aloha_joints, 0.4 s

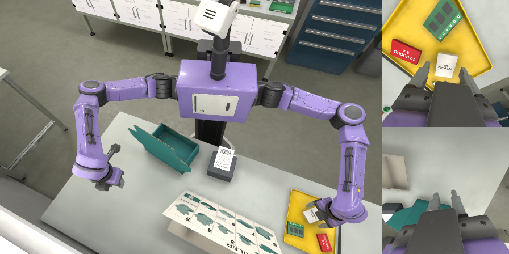R joints 125 59 70 91 -29 -125 74, 516 -339 245, 0 -2 -100, 0 -100 2, 30. L joints 112 72 56 87 -55 -92 -26, 506 477 43, 0 0 -100, -90 -43 0, 74. Torso joints 699. Base. Camera 664 -24 958, -51 -8 -86, -12 99 -2
[1.950, 1.262, 0.979, 1.514, -0.957, -1.614, -0.446, 0.79, 2.185, 1.022, 1.216, 1.587, -0.510, -2.177, 1.300, 0.32, 0.699, 0.000, 0.000, 0.000]

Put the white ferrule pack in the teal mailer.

[1.906, 1.249, 0.960, 1.500, -0.990, -1.534, -0.481, 0.79, 2.184, 1.022, 1.216, 1.587, -0.510, -2.177, 1.300, 0.32, 0.699, 0.000, 0.000, 0.000]
